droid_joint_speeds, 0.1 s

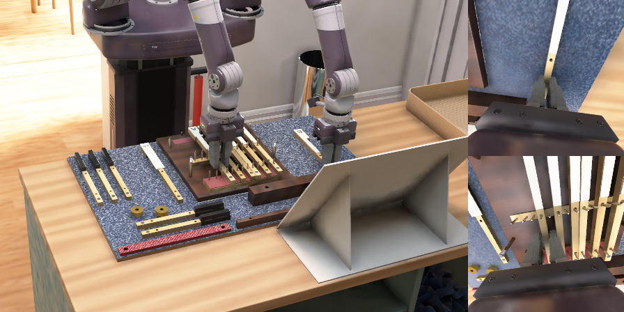R joints -20 44 28 80 0 28 20, 466 -41 916, 0 0 -100, 0 100 0, 18. L joints 6 55 22 71 0 32 -7, 523 238 888, -1 0 -100, 1 100 0, 11. Torso joints 806. Base. Camera 1899 -732 1919, -76 39 -53, 42 91 6

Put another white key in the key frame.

[-0.01, -0.21, -0.03, 0.12, 0.00, 0.12, 0.01, 0.81, -0.01, -0.28, -0.01, 0.18, 0.00, 0.10, 0.01, 1.00, 0.001, 0.000, 0.000, 0.00]
